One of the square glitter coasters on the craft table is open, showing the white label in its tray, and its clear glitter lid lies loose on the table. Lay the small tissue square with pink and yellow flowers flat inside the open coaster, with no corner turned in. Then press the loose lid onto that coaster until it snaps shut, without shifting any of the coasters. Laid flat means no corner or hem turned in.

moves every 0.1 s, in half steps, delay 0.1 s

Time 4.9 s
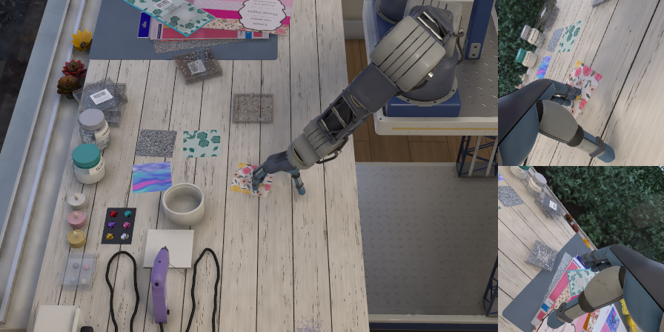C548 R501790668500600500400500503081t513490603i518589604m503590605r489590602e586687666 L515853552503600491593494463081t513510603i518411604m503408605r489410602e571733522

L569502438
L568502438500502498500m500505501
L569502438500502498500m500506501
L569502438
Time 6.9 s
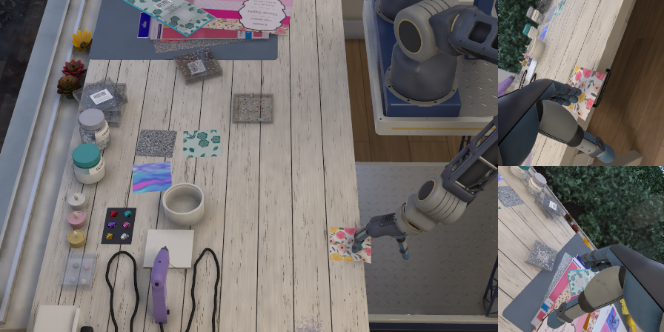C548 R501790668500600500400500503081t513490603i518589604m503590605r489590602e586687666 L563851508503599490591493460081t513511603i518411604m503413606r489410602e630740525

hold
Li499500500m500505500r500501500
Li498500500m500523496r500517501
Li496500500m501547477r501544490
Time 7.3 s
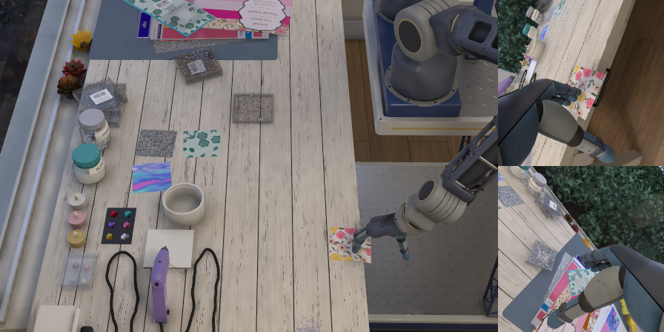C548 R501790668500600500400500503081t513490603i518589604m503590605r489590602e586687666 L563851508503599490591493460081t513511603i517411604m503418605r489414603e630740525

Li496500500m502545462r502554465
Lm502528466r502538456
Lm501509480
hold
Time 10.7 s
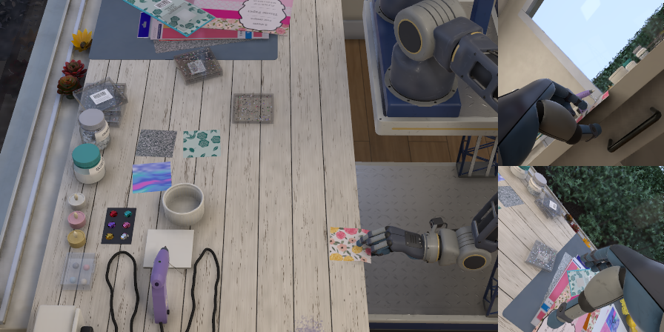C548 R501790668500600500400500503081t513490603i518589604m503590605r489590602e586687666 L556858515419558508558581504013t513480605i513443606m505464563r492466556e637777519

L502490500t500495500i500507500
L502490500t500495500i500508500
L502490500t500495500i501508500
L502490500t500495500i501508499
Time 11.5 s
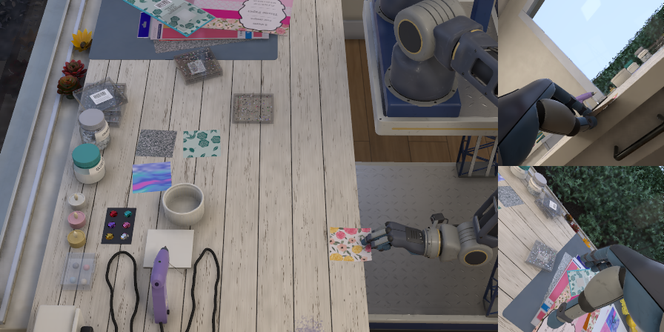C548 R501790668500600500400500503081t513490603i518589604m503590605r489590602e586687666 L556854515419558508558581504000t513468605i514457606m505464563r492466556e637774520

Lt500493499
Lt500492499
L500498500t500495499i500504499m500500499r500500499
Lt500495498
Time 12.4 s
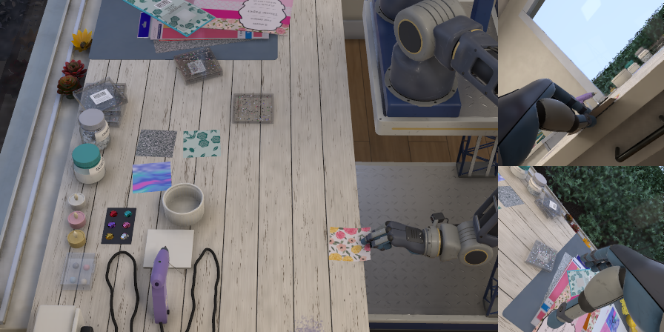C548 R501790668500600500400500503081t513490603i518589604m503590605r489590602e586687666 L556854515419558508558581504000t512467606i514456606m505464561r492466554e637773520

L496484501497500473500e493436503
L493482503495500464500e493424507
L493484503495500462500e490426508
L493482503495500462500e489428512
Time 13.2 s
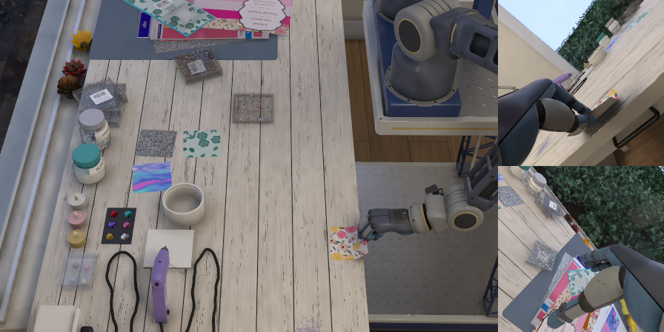C548 R501790668500600500400500503081t513490603i518589604m503590605r489590602e586687666 L553848515458591504591542501000t512467606i514456606m505464561r492466554e630744523

L485478503497500465500e445430509
R502498500 L481472502497500467500
L479468502498498469500
L475462503499498475500
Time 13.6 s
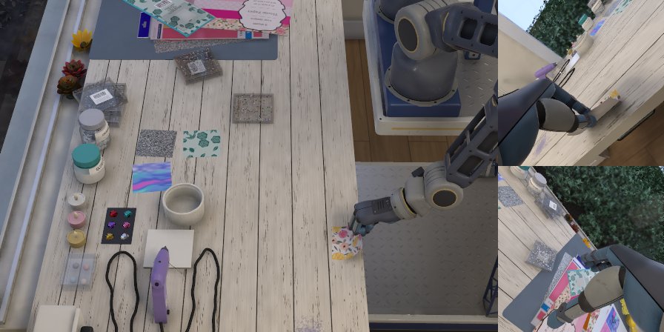C548 R501790668500600500400500503081t513490603i518589604m503590605r489590602e586687666 L550843516482598502598518500000t512467606i514456606m505464561r492466554e618729526

L473454503498500481500
L471446504498502489500
L469446504
L479464502
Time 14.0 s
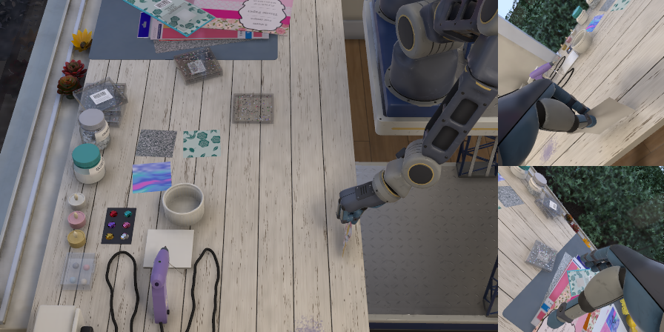C548 R501790668500600500400500503081t513490603i518589604m503590605r489590602e586687666 L544832516492600501600508500000t512467606i514456606m505464561r492466554e606716533

hold
hold
hold
hold
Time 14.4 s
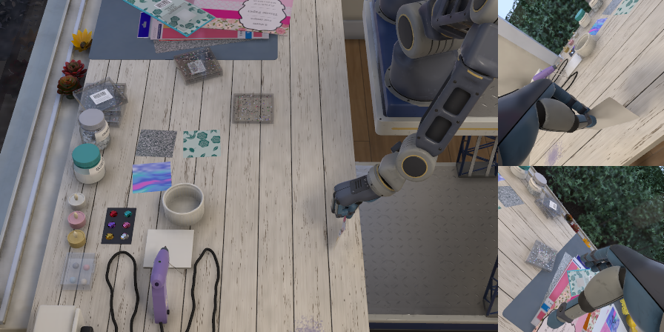C548 R501790668500600500400500503081t513490603i518589604m503590605r489590602e586687666 L543831516491600501600509500000t512467606i514456606m505464561r492466554e605715534

hold
hold
hold
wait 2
L487494512
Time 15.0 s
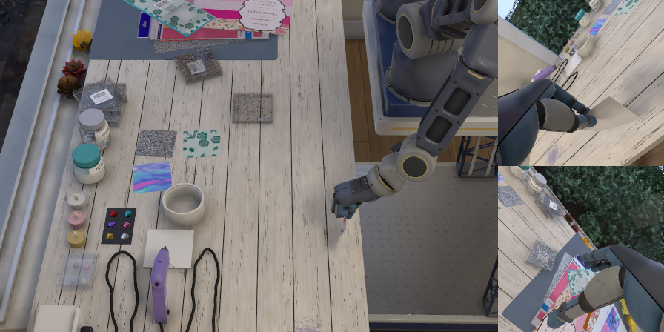C548 R501790668500600500400500503081t513490603i518589604m503590605r489590602e586687666 L543831516491600501600509500000t512467606i514456606m505464561r492466554e605715534

L471490523
L457488532500498500500
L449486539e462486507
L447484540500496500500e431474519
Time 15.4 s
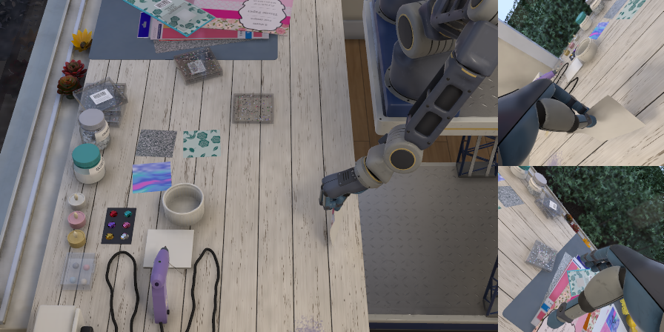C548 R501790668500600500400500503081t513490603i518589604m503590605r489590602e586687666 L534829523491600501600509501000t512467606i514456606m505464561r492466554e601714534

L447486540500494502500e404466532
L447486540500494502500e387464545
L440484543500494502500e383466556
L436484546500492502500e394474560
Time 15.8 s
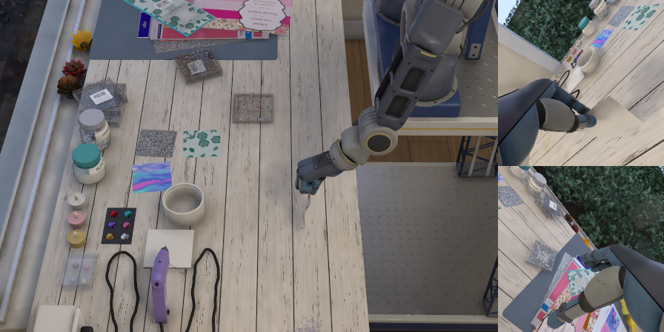C548 R501790668500600500400500503081t513490603i518589604m503590605r489590602e586687666 L522826531491600500599509505000t512467606i514456606m505464561r492466554e578706543

L431484551500490502500e405480565
L423482560500490502500e410484570
L416484565500490502500e413488578
L413486566500488502500e418492585
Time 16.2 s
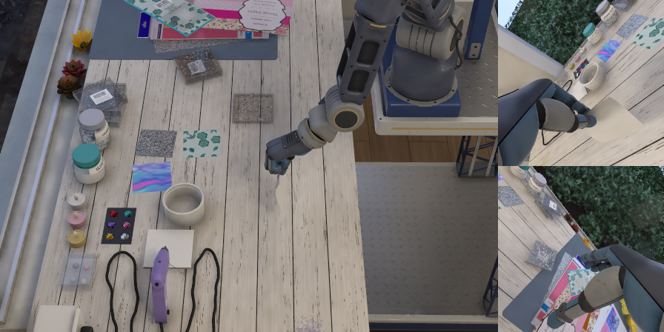C548 R501790668500600500400500503081t513490603i518589604m503590605r489590602e586687666 L505823543489599499599511513000t512467606i514456606m505464561r492466554e559703558

L413486566499486504500e425498591
L413488566499486504500e430502596
L411490566500488502500e435506601
L411492566498488502500e442512605
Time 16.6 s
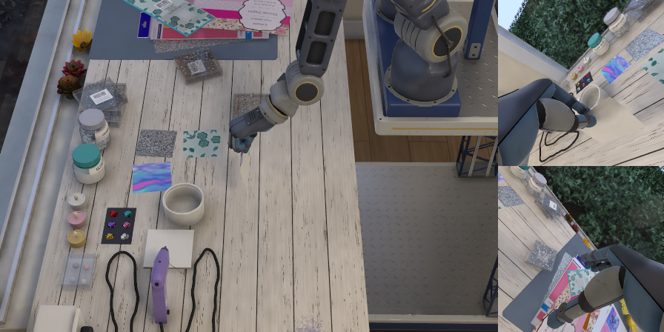C548 R501790668500600500400500503081t513490603i518589604m503590605r489590602e586687666 L486821557488599498597512523000t512467606i514456606m505464561r492466554e544703579

L416492565497488504500e447518612
L425494558500488502500e452524619
L430494555500488502500e460530618
L427496559499488504500e466540618
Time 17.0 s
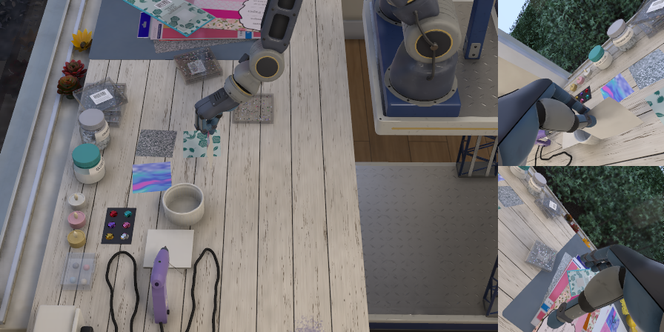C548 R501790668500600500400500503081t513490603i518589604m503590605r489590602e586687666 L469820569487599496594514532000t512467606i514456606m505464561r492466554e534708603

L418496563499488504500e471548615
L413496566497488504500e475552605
L413498566497486504500e478554589
L414500564500486502500e479556575
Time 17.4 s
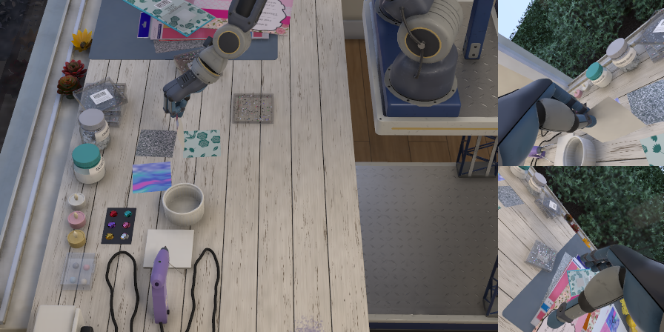C548 R501790668500600500400500503081t513490603i518589604m503590605r489590602e586687666 L450819583485599494590516541000t512467606i514456606m505464561r492466554e528718625

L414500564500486502500e478558559
L414498564499486504500
L414500564499488504500
L414500564499488504500e467548502
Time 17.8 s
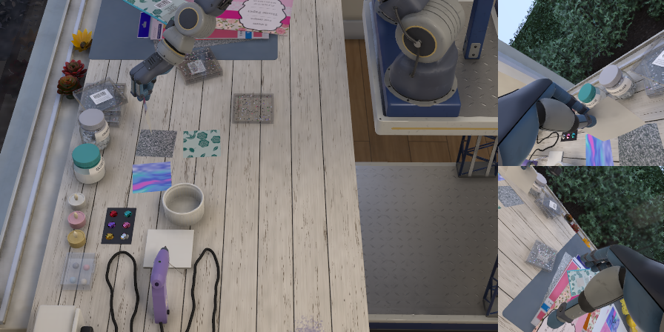C548 R501790668500600500400500503081t513490603i518589604m503590605r489590602e586687666 L430820597484598492585518549000t512467606i514456606m505464561r492466554e523730634

L414500562499488504500e463546482
L417498559499488504500e457550469
L419498557499490504500e454560464
L429496551499490504500e458566467
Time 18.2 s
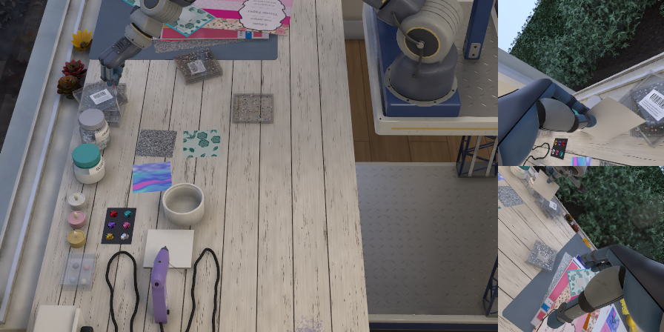C548 R501790668500600500400500503081t513490603i518589604m503590605r489590602e586687667 L412820611483598489580520556000t512467606i514456606m505464561r492466554e514741628

L441496541500492502500
L453496533500494502500
L464498525
L481498514
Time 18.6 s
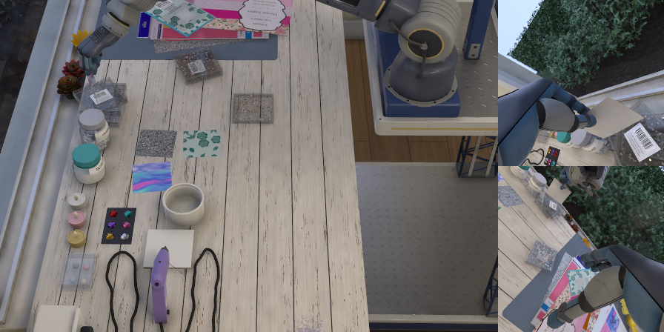C548 R501790668500600500400500503081t513490603i518589604m503590605r489590602e587687667 L401820618483598488577521560000t512467606i514456606m505464561r492466554e508756624

hold
L502496500502500502500
hold
hold
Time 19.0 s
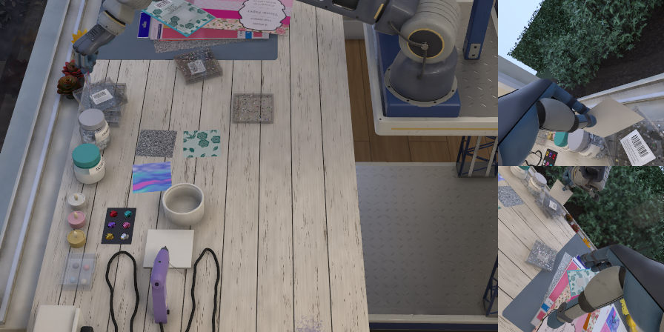C548 R501790668500600500400500503081t513490603i518589604m503590605r489590602e587687667 L400820619482598489577521560000t512467606i514456606m505464561r492466554e507757624

hold
hold
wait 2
L497500495500494502500
L494502491499486506500
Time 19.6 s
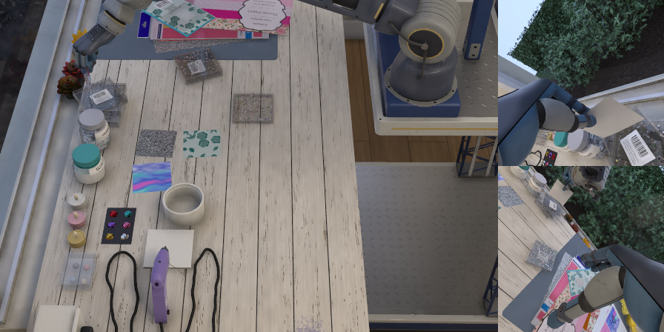C548 R501790668500600500400500503081t513490603i518589604m503590605r489590602e587687667 L400820619482598489577521560000t512467606i514456606m505464561r492466554e507758624

L494504489498482508500
L494502491498482508500
L494504491498484508500
L496504491498486508500
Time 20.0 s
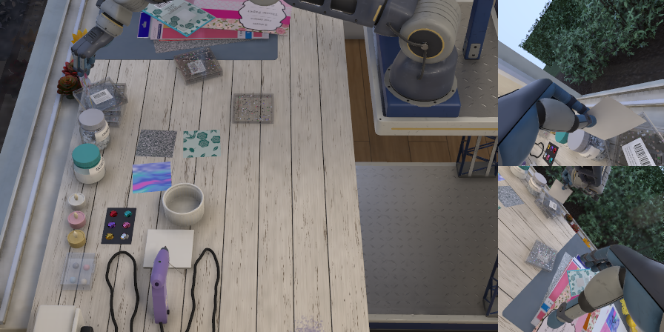C548 R501790668500600500400500503081t513490603i518589604m503590605r489590602e587687667 L398821617479597485567525569000t512467606i514456606m505464561r492466554e505767624

L499500494
L501498496500496502500
hold
L502498500
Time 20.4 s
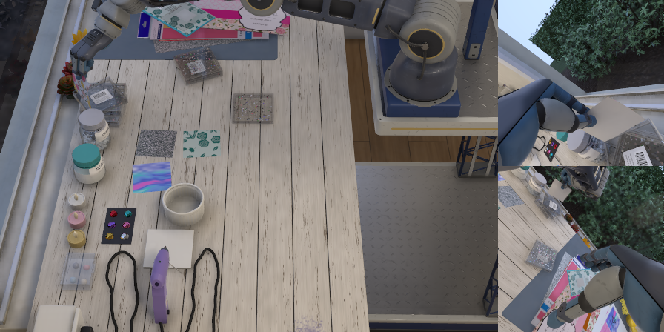C548 R501790668500600500400500503081t513490603i518589604m503590605r489590602e587687667 L397822615477596483563528573000t512467606i514456606m505464561r492466554e505770624

hold
hold
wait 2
Le498498489
hold
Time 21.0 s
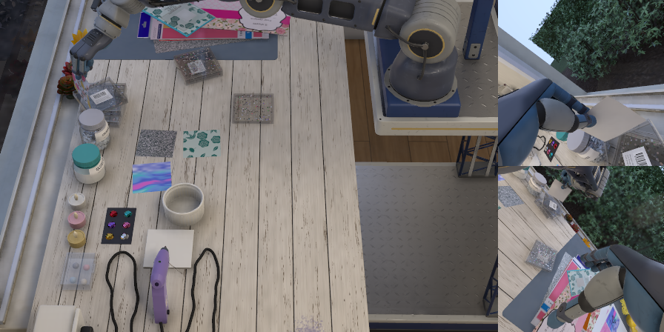C548 R501790668500600500400500503081t513490603i518589604m503590605r489590602e586687667 L397822616477596483563528573000t512467606i514456606m505464561r492466554e505770623

Le497500485
hold
Le496502487
L502498500498502500500
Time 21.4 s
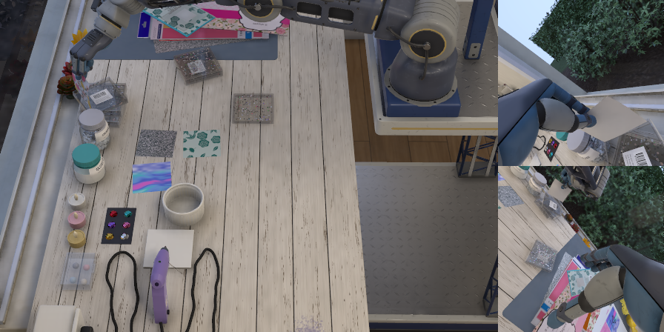C548 R501790668500600500400500503081t513490603i518589604m503590605r489590602e586687667 L397822616477596483563528573000t512467606i514456606m505464561r492466554e504770620

L504502499496502499500
L506508501492502498500
L504510503492502500500
L505512507491500502500
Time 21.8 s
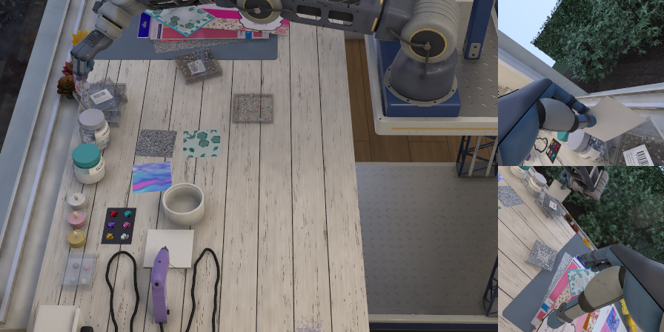C548 R501790668500600500400500503081t513490603i518589604m503590605r489590602e586687667 L397824616477595479564531570000t512467606i514456606m505464561r492466554e504772621

L508508510494500501500
L514504511497500495500
L516504511500500492500
L518510514502500488500
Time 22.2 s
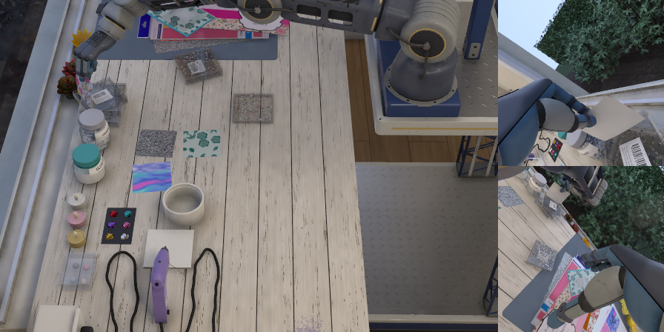C548 R501790668500600500400500503081t513490603i518589604m503590605r489590602e586687666 L400826618480595477565531570000t512467606i514456606m505464561r492466554e504772623

L520516514504500489500
L520518512506500489500
L520522512506500489500
L520524512503500496500
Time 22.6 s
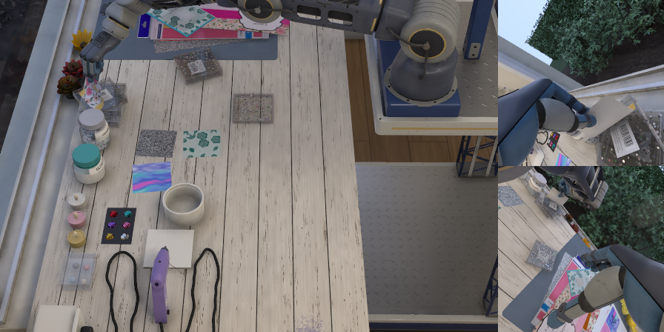C548 R501790668500600500400500503081t513490603i518589604m503590605r489590602e586687667 L404830621488597480567523571000t512467606i514456606m505464561r492466554e505772623

L522524515494500509500
L524522515487500522500
L526524513482500527500
L524522511480500531500
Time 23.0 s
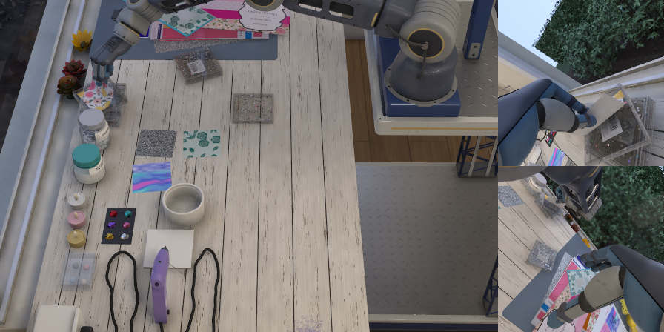C548 R501790668500600500400500503081t513490603i518589604m503590605r489590602e586687667 L408836624476593473563537568000t512467606i514456606m505464561r492466554e507766629

L520518510480500531500
L516514509482500531500
L513510507482500529500
L509508506485500524500
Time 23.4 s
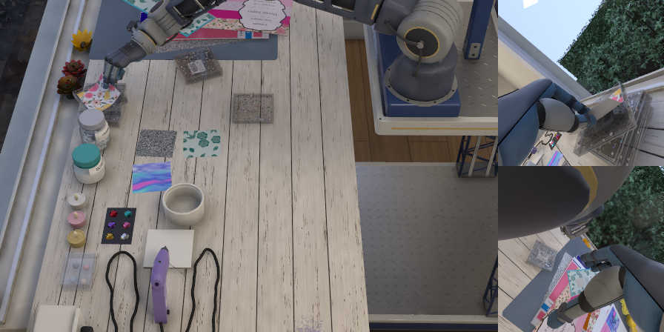C548 R501790668500600500400500503081t513490603i518589604m503590605r489590602e586687666 L410839625456580460553559561000t512467606i514456606m505464561r492466554e511771639

L505504503491500515500
hold
hold
hold
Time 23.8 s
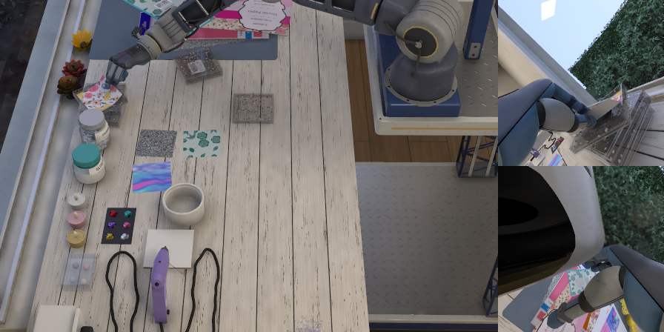C548 R501790668500600500400500503081t513490603i518589604m503590605r489590602e586687666 L411840626451576457549565558000t512467606i514456606m505464561r492466554e512774641

hold
Le494498489
hold
Le489498482
Lt500496499i500502499
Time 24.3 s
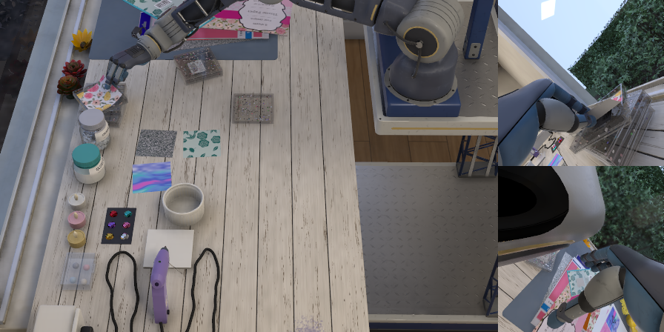C548 R501790668500600500400500503081t513490603i518589604m503590605r489590602e586687666 L411840626451576457549565559000t512467606i514456606m505464561r492466554e511773639

L500494498502500498500t500503499i499495500m500500501r500500501
Lt500510499i498485501
L502492498t500512499i498483501
L504490501i499484500m500500501r500500501
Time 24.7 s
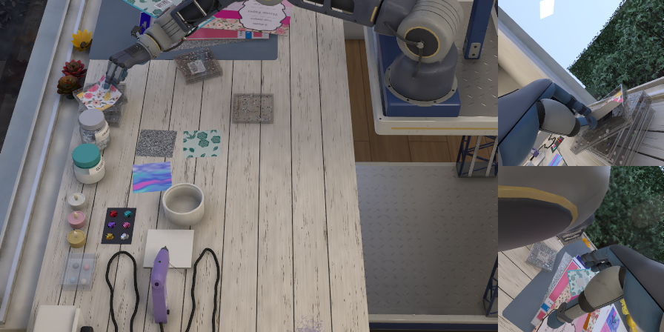C548 R501790668500600500400500503081t513490603i518589604m503590605r489590602e586687666 L411839625452577457549564559006t512474605i512447607m505464562r492466555e510772638

L505490503
L509492506i500498498
L515492507e500486498
L520492510e499480494
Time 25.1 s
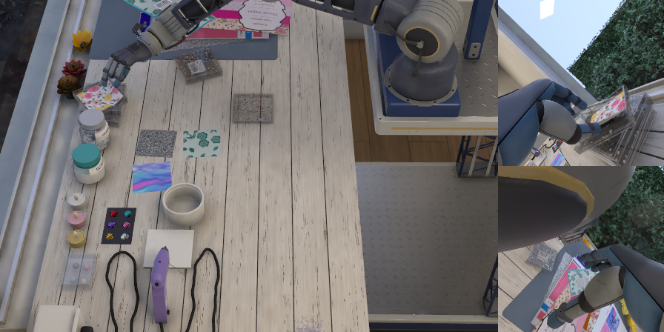C548 R501790668500600500400500503081t513490603i518589604m503590605r489590602e586687666 L412838627452577458549564559015t512480605i513441605m505464562r492466555e511769638

L522490513e502478498
L520486512503502496500
L511482506506508489500
L505478497510512482500
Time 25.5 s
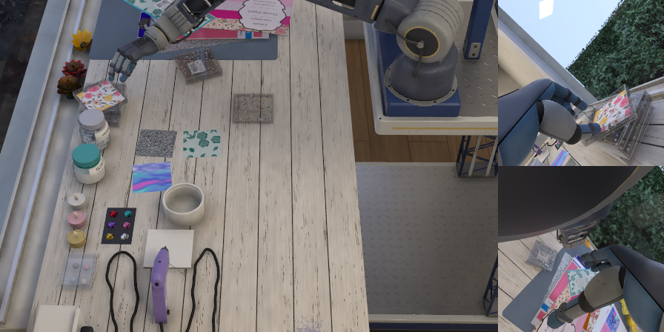C548 R501790668500600500400500503081t513490603i518589604m503590605r489590602e586687666 L416835629454579460553561559015t512480605i513441605m505464562r492466555e511762637

L500474492515512478500
L496476487515514475500
L492482480516516473500
L489486475515516475500
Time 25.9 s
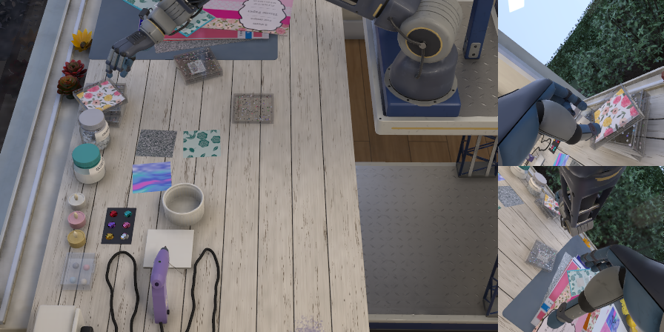C548 R501790668500600500400500503081t513490603i518589604m503590605r489590602e586687666 L415831627466590474569543558015t512480605i513441605m505464562r492466555e511750629

L489488475515514476500
L490492480515514476500
L491492484512512480500
L494494489509510485500
